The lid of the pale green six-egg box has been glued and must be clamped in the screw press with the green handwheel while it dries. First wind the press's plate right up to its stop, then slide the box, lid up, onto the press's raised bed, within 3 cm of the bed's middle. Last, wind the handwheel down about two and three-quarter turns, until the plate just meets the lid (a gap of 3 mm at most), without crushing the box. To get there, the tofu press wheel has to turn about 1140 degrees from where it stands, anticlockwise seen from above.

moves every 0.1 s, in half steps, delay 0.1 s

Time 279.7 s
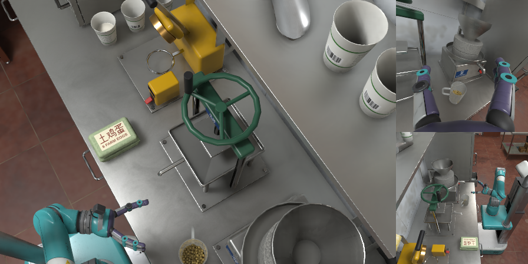C567 R464782303600507498500470405106t500437622i510562623m490562623e433765245

hold
R500496500
R500484500e500484500
R500468500e500466500
R500454500e500458500
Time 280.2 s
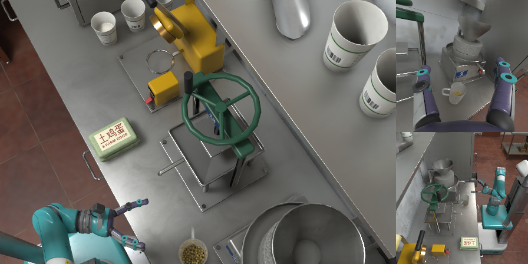C567 R464779303600507498500470405106t500437622i510562623m490562623e433764245

R500448500e501460498
R500454500e501460498
R500458500e500460500
R500462500e500460500
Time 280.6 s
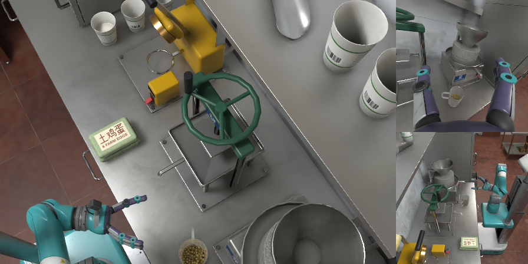C567 R464769303600507498500470405106t500437622i510562623m490562623e433755245

R500462500e500460500
R500460500e500460500
R500462500e500460500
R500468500e499460502
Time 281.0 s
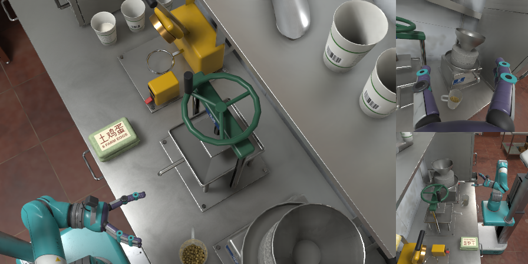C567 R464760303600507498500470405106t500437622i510562623m490562623e433746245

R500482500e499466502
hold
hold
hold
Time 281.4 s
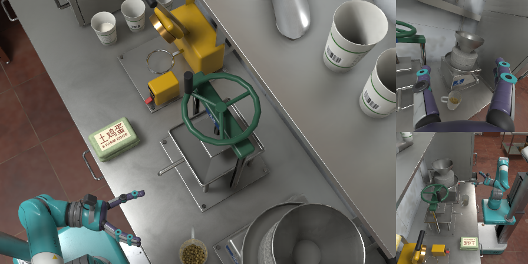C567 R464757303600507498500469405106t500437622i510562623m490562623e433739245

hold
R501498503t500501500i500499500m500499500
R505494522501496503500t500509500i500491500m500491500
R509488546501490506500t500512500i500488500m500488500
R512486567502482508500t500511500i500489500m500489500
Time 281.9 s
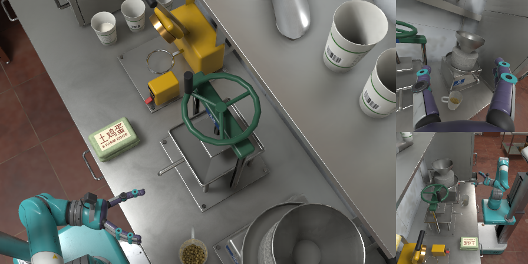C567 R464757305600508499501470405106t500439623i510560624m490560624e431739246

R515484581502474511500t500508499i500490499m500490499
R518484584504468512500t500507499i500489499m500489499
R519484586505466515500t500506500i500489500m500489500
R520484581505464515500t500506500i500488500m500488500
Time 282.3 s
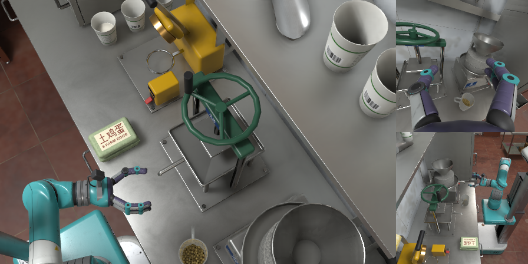C567 R468754322598515515519472406079t500452622i510545623m490545623e426738249

R520486577505464515500t500507500i500495500m500495500
R522490573505464515500t500508500i500495500m500495500
R522492573505464515500t500508500
R524494574505464515500t500501500i500495500m500495500
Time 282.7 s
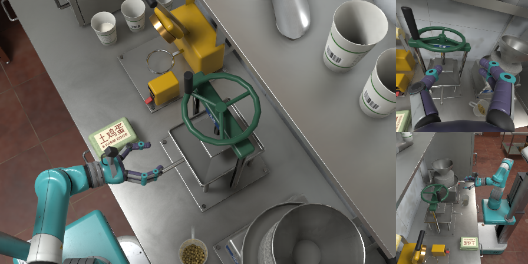C567 R472751339589526538544478413062t500459622i510536623m490536623e421737251

R527494574506464516500i500499500m500499500
R528494575505464518500t500503500
R531496579505464515500t500508499i500495499m500495499
R536498582506466513500t500503500i500501500m500501500
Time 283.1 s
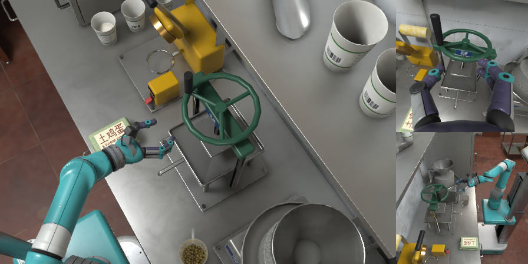C567 R478751356572535560567488426057t500462622i510533623m490533623e417735259

R539498584506468513500t500501500i500501500m500501500
R544498584505472510500
R544500587505478508500
R543504582502486504500
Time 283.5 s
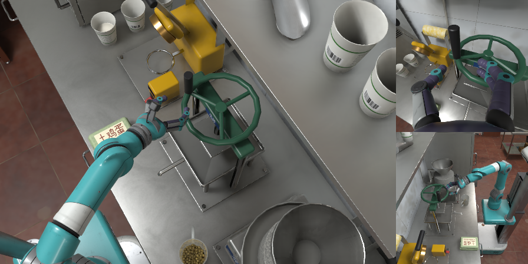C567 R485751374553539575582498443053t500466622i510533623m490533623e423734274

R538508574502494501500
R533508561
R528508553
R523506543
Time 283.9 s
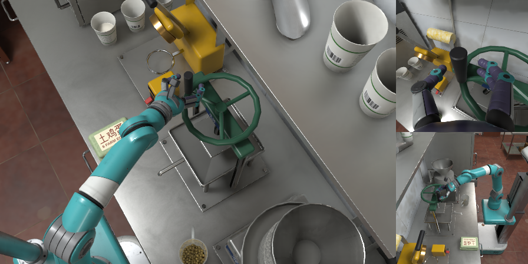C567 R494752390548540578585500448053t500466622i510533623m490533623e432737290

R519504533
R512502519
hold
hold
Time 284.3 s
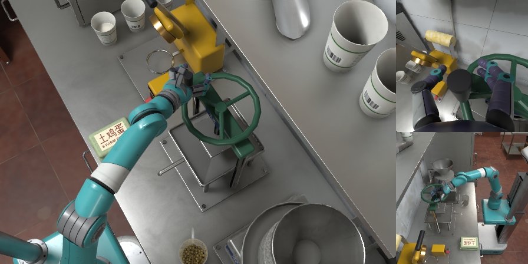C567 R498753397548539578585500448053t500466622i510533623m490533623e437740297

R498500496t500502500i500497500m500497500
R495502492t500511500i500489500m500489500
R493500489t500512500i500488500m500488500
R493500489t500512500i500488500m500488500
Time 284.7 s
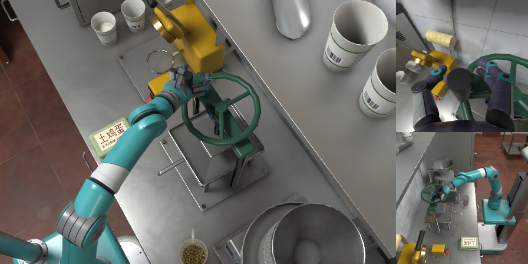C567 R497753397548539579585500448048t500468622i510531623m490531623e436739296

R495500490t500512500i500488500m500488500
R494500491t500512500i500488500m500488500
R495500490t500504499i500497499m500497499
R494502487t500513495i500490497m500490497
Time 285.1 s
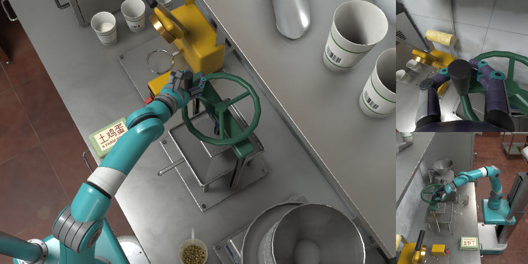C567 R496753394548539579585500448019t500483622i510516623m490516623e435738294

R488502474t500503500i500497500m500497500
R485500457499500502500t500512495i500491497m500491497
R491500433499504502500t500520489i500485493m500485493
R501500416497508501500t500527483i500482490m500481490
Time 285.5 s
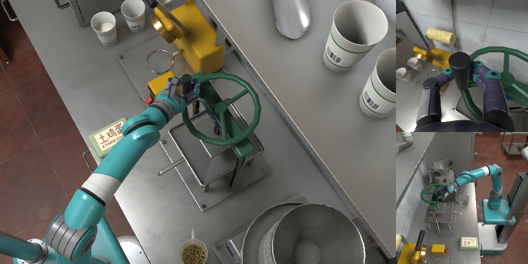C567 R493754389548539579585500448008t500488622i510510622m490511622e432736288

R524500406497512501500t500519488i500488494m500487493
R548500405499518502500t500512494i500492497m500492497
R572500420499522502500t500507497i500495499m500495499
R589500438500524500500t500506498i500496500m500496500
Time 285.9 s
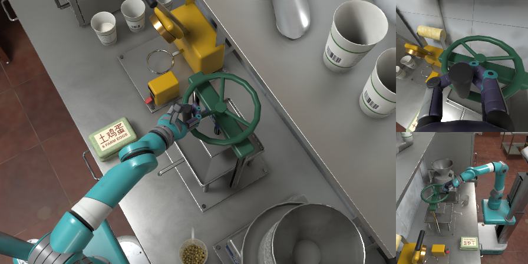C567 R498754370555540574580500440000t500500616i510502618m490502618e425734277

R602500458500524500500t500489505i500508504m500508504
R609500474500524500500t500488506
R602500491500520500500t500487506i500507503
R561502501t500491504
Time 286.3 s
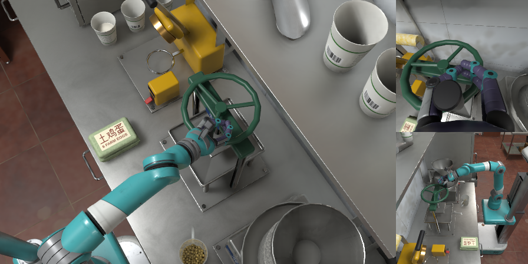C567 R519753360566540563569501427000t500492621i510506622m490506622e432735281

R521500501501504498500
R500498500t500498500
Rt500501499
Rt500503498
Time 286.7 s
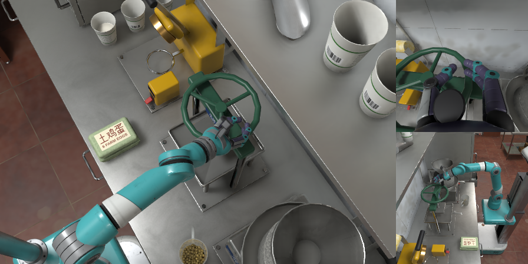C567 R527753360570540560565501424012t500484625i510510623m490510623e437737284

R500500500t500505498
R502500501497500501500
R512500503497502501500
R531500508500504500500
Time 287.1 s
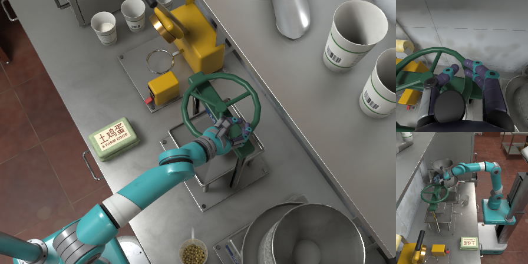C567 R527753360570540559565500424007t500488622i510510623m490510623e437737285

R551500516501504498500t500502500
R570502532502506497500
R576502553504504493500
R574502578506502490500
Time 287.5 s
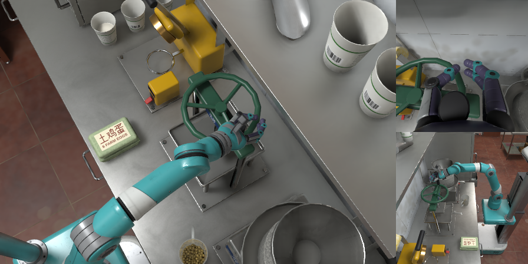C567 R538753364572538558563500422005t500490622i510510623m490510623e444740290

R558498591511498486500t500499500
R535496602515492484500
R506496610516488482500
R475496610512486484500
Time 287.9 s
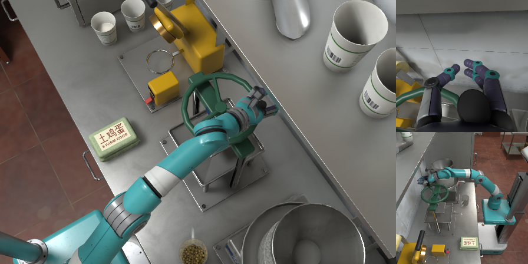C567 R549752384573526564566501425006t500489622i510510623m490510623e458753304

R446496601509484489500
R422496586505482496500i500499500
R409500565497482501500m500500501
R398500545492482505500
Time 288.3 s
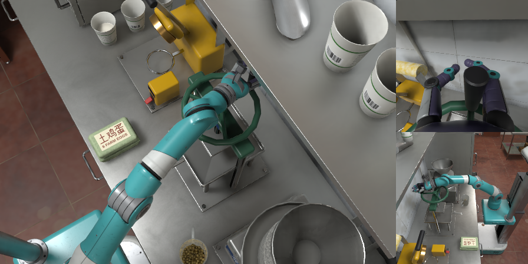C567 R536751404565519573575500433007t500489622i510511623m490510623e459760314

R391502523489484510500m500499500
R387504499485484512500i500499500m500497500
R391504478484484511500m500496499
R399504457484486511500
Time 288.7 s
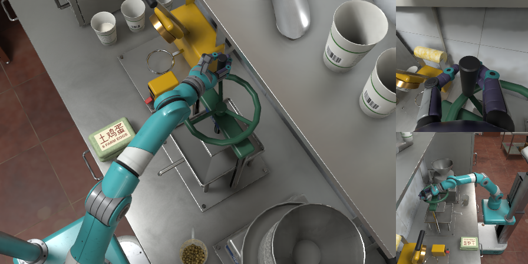C567 R513752407554530579582500443008t500489622i510510623m490512624e448750310

R410504436486490510500m500495498
R428502416489496507500
R451502402492500505500m500495498
R476502392495506504500m500495498
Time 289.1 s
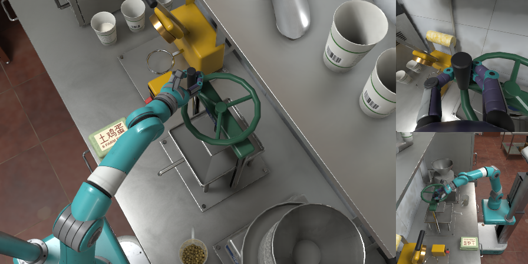C567 R495753393548539579585500448008t500488623i510509623m490511624e435739294

R507502388496512502500t500503499m500495498
R539500394496516502500t500506498m500496498
R567500410499520502500t500507498m500500499
R587502430499524502500t500507498m500502501
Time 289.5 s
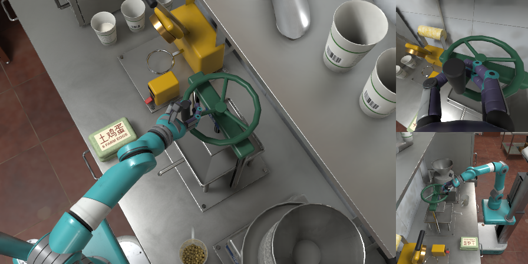C567 R497753370554540574580500441007t500486623i510509623m490507622e426734278

R600502447497526501500t500506498m500503501
R607500466498526499500
R614500485501522498500
R616502504501518498500
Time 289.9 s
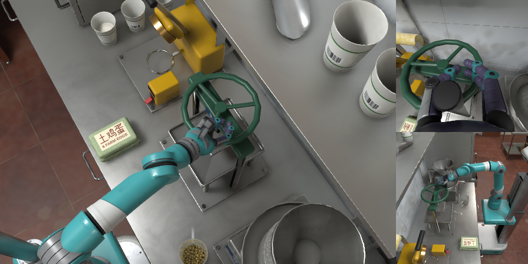C567 R519753360567541563568500427003t500492621i510509623m490509623e430735280

R610500525502514497500
R599500549505508492500t500499501
R585500575509504489500
R566500594511498486500t500497501
